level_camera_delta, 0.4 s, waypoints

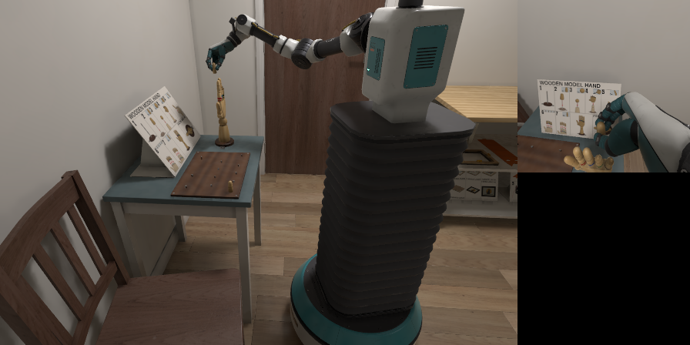R -204 283 1447, -16 80 -58, -96 0 27, 9, tips 16 33 124, 24 57 125, 6 58 125, -10 43 56, -22 41 51. Base. Camera 1366, -1 50 87, 100 2 0

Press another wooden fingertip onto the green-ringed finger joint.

R514522495502500500491t502515495i499494498m500491496r500500500l501499501 B500500500
